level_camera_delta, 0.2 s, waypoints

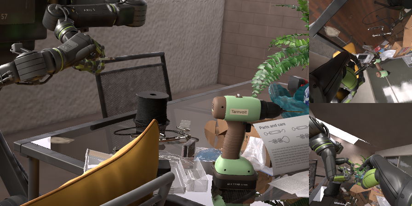R -154 228 1397, 45 47 76, 47 -85 24, 13, tips 15 28 125, 15 67 125, 6 43 74, -10 40 64, -21 39 59. L -126 240 1439, 81 -3 -58, 5 -99 12, 0, tips 18 -36 107, 20 -52 108, 6 -45 62, -10 -43 56, -22 -41 51. Camera 481, 2 24 97, 100 -7 0

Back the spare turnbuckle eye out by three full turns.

R498499496501500502499t500500500i500500500m500500500r500500502l500500500 L500500500500500500501t502488493i501511493m500500500r500500500l501500500
